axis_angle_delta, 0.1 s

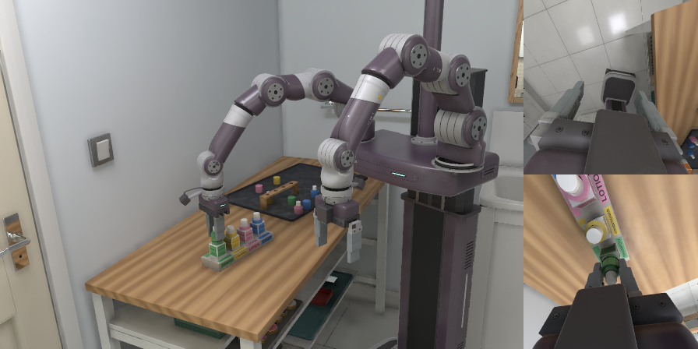R 549 -281 102, 0 0 -100, -5 100 0, 31. L 482 173 212, 0 0 -100, 0 -100 0, 94. Base. Camera 1182 909 742, -53 -78 -32, -82 58 -5

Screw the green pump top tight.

right position: 0.0 -0.1 0.0; rotation: 0.30 0.55 0.78 0.1; gripper: 4.6
left position: 0.0 0.0 0.0
base: 0.0 0.0 0.0
